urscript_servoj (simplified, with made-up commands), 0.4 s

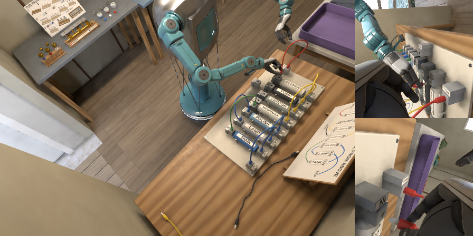R joints 58 21 -78 83 9 -25 -20, 612 1 112, 88 -2 -48, 1 100 -2, 3, tips 16 35 124, 16 60 125, 7 45 62. L joints 47 49 -45 91 104 -48 -114, 561 192 169, 72 -28 -63, 35 94 -2, 17, tips 15 -24 124, 15 -70 125, 7 -43 74. Torso joints 360. Base. Camera 726 -888 1147, -41 29 -87, 81 55 -20
right: servoj([1.0108, 0.3727, -1.3579, 1.4433, 0.1530, -0.4418, -0.3484])
right: rq_move(248)
right: set_thumb([0.016, 0.035, 0.124])
right: set_index([0.016, 0.060, 0.125])
right: set_middle([0.007, 0.045, 0.062])
left: servoj([0.8193, 0.8535, -0.7914, 1.5905, 1.8070, -0.8465, -1.9943])
left: rq_move(209)
left: set_thumb([0.015, -0.024, 0.124])
left: set_index([0.015, -0.070, 0.125])
left: set_middle([0.007, -0.043, 0.074])
set_torso([0.360])
set_base([0.000, 0.000, 0.0000])

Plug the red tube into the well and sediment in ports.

right: servoj([0.9981, 0.3736, -1.3539, 1.4346, 0.1543, -0.4240, -0.3416])
right: rq_move(255)
right: set_thumb([0.018, 0.050, 0.119])
right: set_index([0.018, 0.044, 0.119])
right: set_middle([0.007, 0.045, 0.063])
left: rq_move(210)
left: set_thumb([0.015, -0.023, 0.124])
left: set_middle([0.006, -0.043, 0.074])
